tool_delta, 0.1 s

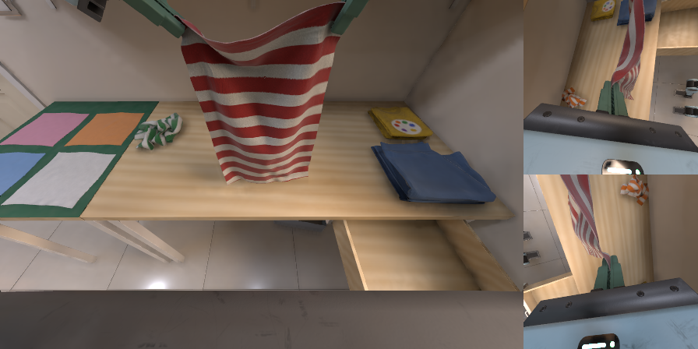R 117 60 339, -22 87 45, -2 -47 88, 2. L -132 65 343, 61 70 36, 0 46 -89, 2. Base. Head 0 52. Camera 1305, 0 78 62, 100 0 0

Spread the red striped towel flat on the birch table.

R500500500500500500501 L500500500500500500501 B500500500
